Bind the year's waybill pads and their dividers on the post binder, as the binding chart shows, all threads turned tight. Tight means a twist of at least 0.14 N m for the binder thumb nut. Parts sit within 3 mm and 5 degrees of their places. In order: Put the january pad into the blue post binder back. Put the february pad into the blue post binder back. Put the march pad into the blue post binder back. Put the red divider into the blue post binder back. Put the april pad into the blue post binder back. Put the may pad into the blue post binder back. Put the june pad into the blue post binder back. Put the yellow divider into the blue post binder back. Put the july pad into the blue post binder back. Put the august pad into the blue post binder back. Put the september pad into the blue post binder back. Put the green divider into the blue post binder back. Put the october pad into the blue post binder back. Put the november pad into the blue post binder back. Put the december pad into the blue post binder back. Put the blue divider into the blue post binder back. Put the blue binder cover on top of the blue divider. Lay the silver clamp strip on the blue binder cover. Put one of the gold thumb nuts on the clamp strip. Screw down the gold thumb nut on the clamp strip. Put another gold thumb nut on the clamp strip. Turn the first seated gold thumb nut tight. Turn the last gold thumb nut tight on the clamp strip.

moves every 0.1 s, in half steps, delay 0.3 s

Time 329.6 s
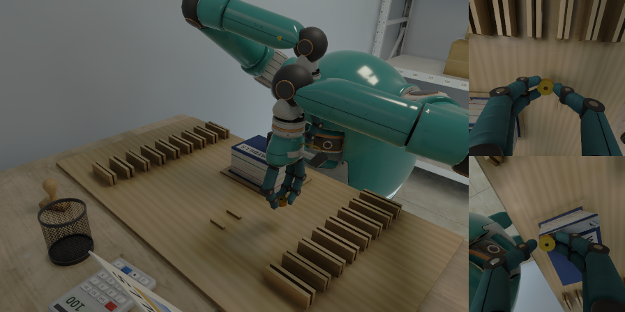C529 R545600450500600500421500438030t500476645i512522646m488523647e482531491 L532603404498600499430498429017t500517646i512483647m488484647e600560374

R500500500500392500500 L593462482494500504500e601482507
R500500500500392500500e491532485 L577472485494500502500e587484512
R500500500500392500500 L553482490
R500500500500392500500 L526492496500500500500
R498500498500392500500e493534484 L506498500500500500500
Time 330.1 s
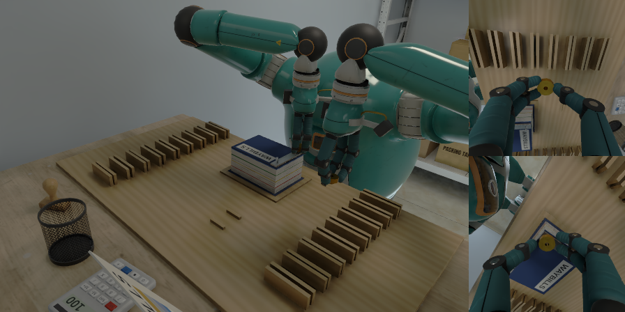C529 R545600450500600500512500401030t500476645i512522646m488523647e479541486 L555589399493600493430491429017t500517646i512483647m488484647e625553375

R498500498500392500500
R500500500500392500500
R500502500500392500500e501530484
R500502500500392500500
R500500500498392500500 Lt500490496
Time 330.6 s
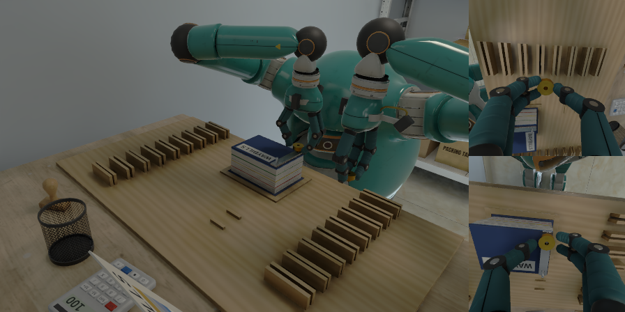C529 R544600450501600500591499459030t500476645i512522646m488523647e477551482 L559588399493600493430490429017t500517646i512483647m488484647e629553376

R500500500498392500500e502508496
R500500500500392502500e500502498
R500500500500392502500e504492500
R502500500500392500500e500498500
R500498500500392500500e498502500
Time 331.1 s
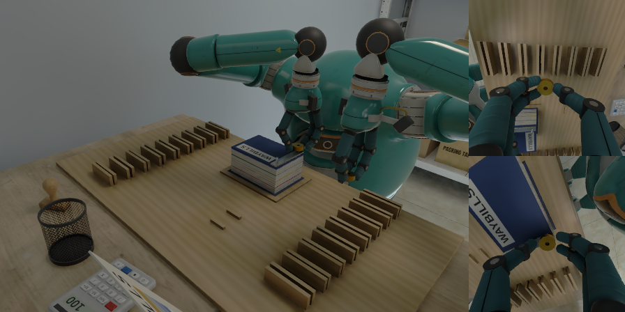C529 R544600450500600500583500556030t500476645i512522646m488523647e477556479 L559588399493600493430490429016t500517645i512483647m488484647e629553376

R500502500500392500500e500506498
R500500500500392500500e498498502
R500498500500392500500e500494502
R500498500500392500500t500505500i500496500m500494499
R502502500500392500500
